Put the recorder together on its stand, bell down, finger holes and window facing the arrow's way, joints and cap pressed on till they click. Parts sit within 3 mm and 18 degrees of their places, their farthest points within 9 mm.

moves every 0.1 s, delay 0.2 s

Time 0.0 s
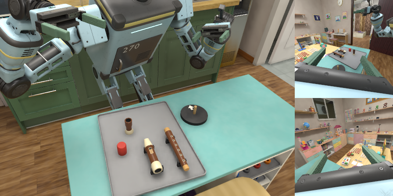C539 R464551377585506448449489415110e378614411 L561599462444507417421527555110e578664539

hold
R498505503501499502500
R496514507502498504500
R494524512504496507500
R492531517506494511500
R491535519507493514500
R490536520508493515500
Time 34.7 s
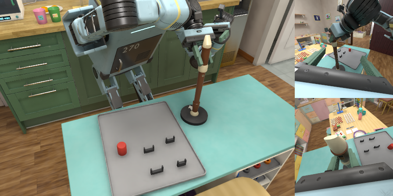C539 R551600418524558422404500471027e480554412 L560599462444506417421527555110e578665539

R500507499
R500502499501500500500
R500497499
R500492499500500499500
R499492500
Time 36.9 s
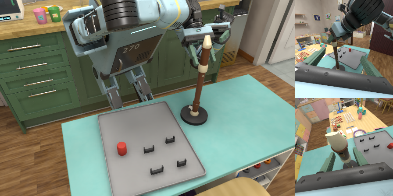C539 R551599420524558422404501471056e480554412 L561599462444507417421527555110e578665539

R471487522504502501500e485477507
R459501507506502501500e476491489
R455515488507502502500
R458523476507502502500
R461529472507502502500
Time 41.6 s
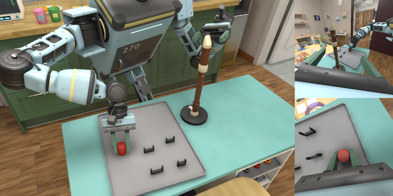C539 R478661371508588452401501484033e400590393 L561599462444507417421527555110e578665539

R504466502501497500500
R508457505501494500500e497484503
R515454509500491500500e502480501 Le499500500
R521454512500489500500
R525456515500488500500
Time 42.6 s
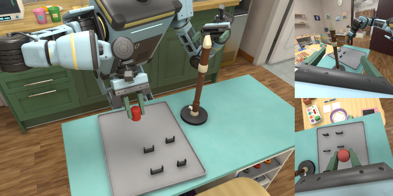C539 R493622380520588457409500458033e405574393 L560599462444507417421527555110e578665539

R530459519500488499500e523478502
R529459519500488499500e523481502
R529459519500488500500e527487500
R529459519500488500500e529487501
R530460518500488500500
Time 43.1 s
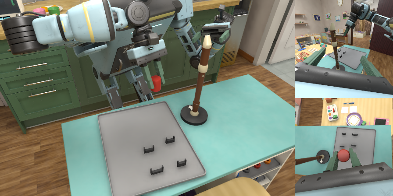C539 R509600391530588462421501439033e418562393 L561599462444506417421527555110e578665539

R530459519500488499500
R529459520500488499500
R530460520500488500500
R532463520500488500500
R534466522500488499500
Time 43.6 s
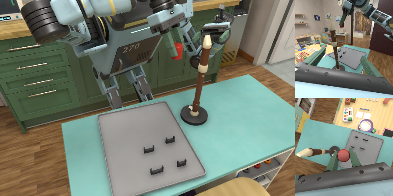C539 R525577402538588470437501422033e434553396 L561599462444507417421527555110e577664539

R537474525499488499500e534484517
R539485527499489500500
R535500523500491500500
R527513517500495499500
R514516508500498499500
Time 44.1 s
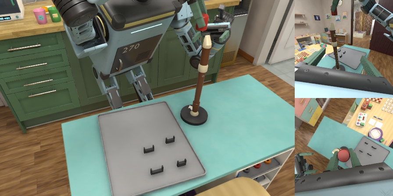C539 R545561415543588479457500410033e454544404 L560599462444507417421527555110e578665539

R504513503
R499507501
R499502500
hold
hold
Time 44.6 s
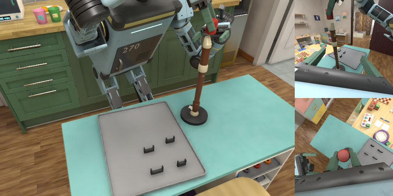C539 R552567420545588482461501408033e460546405 L560599462444507417421527555110e578665539

hold
R500503501
R499506503
R499508503
R500508501
R500509500
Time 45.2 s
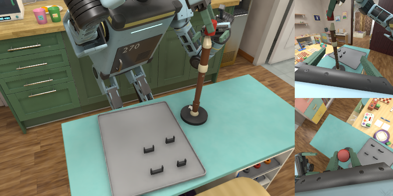C539 R552569421545587482461500408033e459547404 L561599462444507417421527555110e578665539

R500510500
R500510500
R500510500
R500509500
R500509500
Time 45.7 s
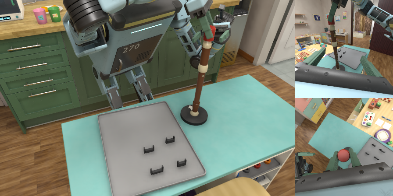C539 R552574421545588482461500408033e459549403 L561599462444507417421527555110e578665539

R499510500
R500510500
R500510500
R500509500
R501508499501499501500
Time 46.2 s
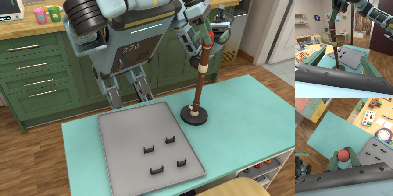C539 R552579421545588482461501408033e459551401 L561599462444507417421527555110e578665539

R501512499501499503500
R502514499501500503500
R502516499501500503500
R502516498
hold
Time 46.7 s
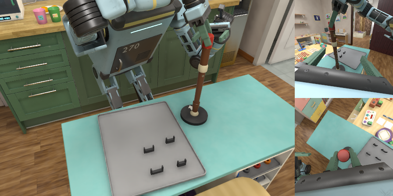C539 R552580421545588482462501408033e459552401 L560599462444506417421527555110e577664539

R501504499500500500500
R499499500e496496501
R499494500500500499500
R500489501
R500492501499500499500
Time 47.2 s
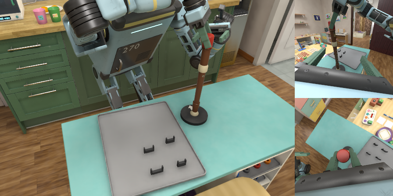C539 R552582421544588482462500408033e459552401 L561599462444506417421527555110e578665539

hold
hold
hold
R500505500
R500510500
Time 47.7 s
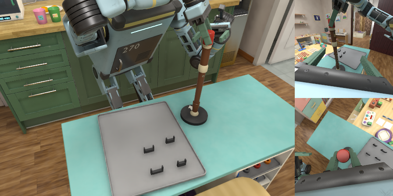C539 R552579421545587481462500408033e458551401 L561599462444507417421527555110e578664539

R500508500
R500503500500500500529
hold
hold
hold
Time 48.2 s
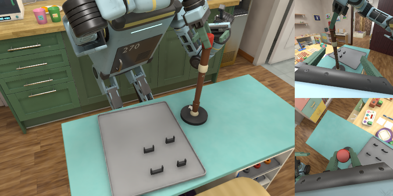C539 R552582421545587481462500408041e458552401 L561599462444507417421527555110e578664539

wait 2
R500499500
R500493500
R500485500
R500478500500500499500
R501476500
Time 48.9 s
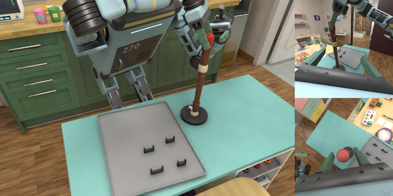C539 R552582421545587482462500408062e458552401 L561599462444507417421527555110e578665539

R501479500500500499500
R500485500
R500492499
hold
hold
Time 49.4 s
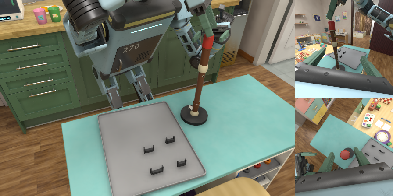C539 R552570421546587482462501408062e459548404 L561599462444506417421527555110e578665539

R500501500499500500460
R500501501499500500460
R500500501500500499460
R500500500500500500469
R500500499500500500500
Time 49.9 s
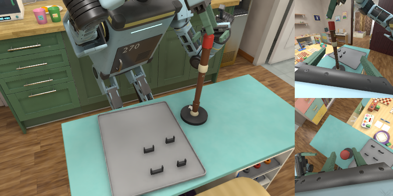C539 R552569421546587481462500408043e459547404 L561599462444507417421527555110e578665539

hold
hold
hold
R500505500
R500510500
R500510499
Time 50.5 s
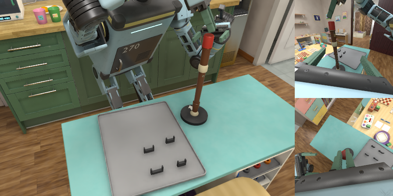C539 R552569421547586481462500408012e459547404 L561599462444507417421527555110e578665539

R500507499
R500506500
R501508499501500501500
R502512499501500502500
R502516499501500503500
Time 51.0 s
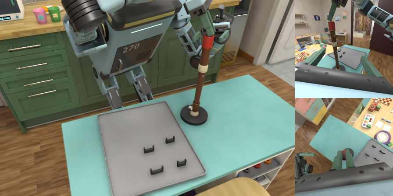C539 R552572421547586481462500408012e458549402 L560599462444507417421527555110e578664539

R503519499501500504500
R503521498
R503522497502500504500
R502520497
R501515498501500503500
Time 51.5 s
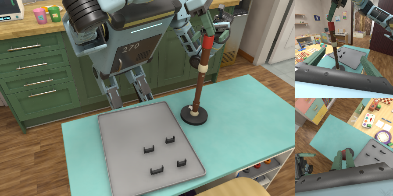C539 R552573421547586481462501408012e459549402 L560599463444506417421527555110e577665539

R500509499500500501500
R500504499
R500500500500500501500
R500492500e499493504
R500486500
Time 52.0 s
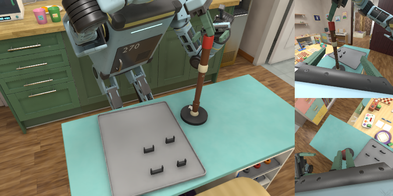C539 R552573421547586481462501408012e458549402 L560599462444506417421527555110e578665539

R500489500
R500497500
hold
hold
hold
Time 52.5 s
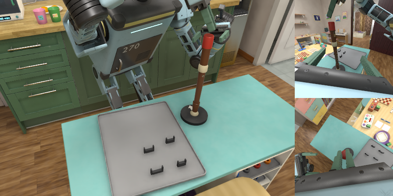C539 R552569421546587481462500408012e459547404 L560599462444506417421527555110e577664539

R497494502
R494489502
R496492502e501504498
R499498501e508514494
Re511518493
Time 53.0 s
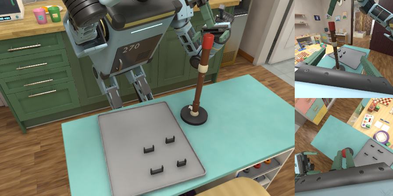C539 R551566421546587481462500408012e458546405 L561599462444506417421527555110e577664539

Re512519493
R498497501500500500540e510515495
R492487503500500500540e503502500
R486477506500500500540
R479473509500500500540
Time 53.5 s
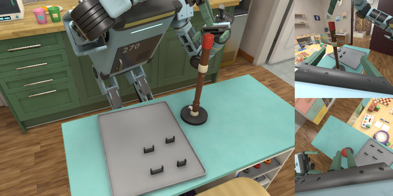C539 R550564422546587482462501408025e463554401 L561599462444507417421527555110e578664539

R476476510500500500540
R478486509500501500540e492497499
R483496508500501500535e498505496
R491500504e501506496
hold
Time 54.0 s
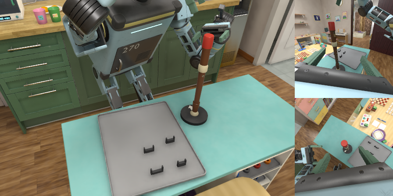C539 R538553427547586481461501408097e459549403 L560599462444506417421527555110e578665539

hold
hold
hold
hold
hold
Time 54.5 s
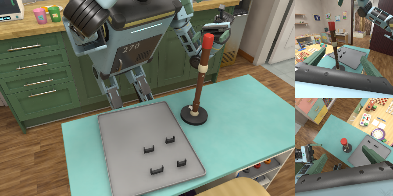C539 R537553427547586481461501408110e459551402 L561599462444507417421527555110e577664539

hold
hold
hold
hold
hold
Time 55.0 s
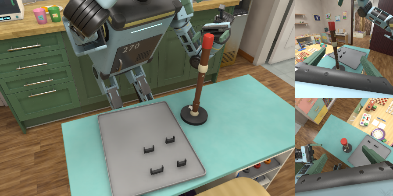C539 R537553427547586481461501408110e459551402 L561599462444507417421527555110e577664539

done
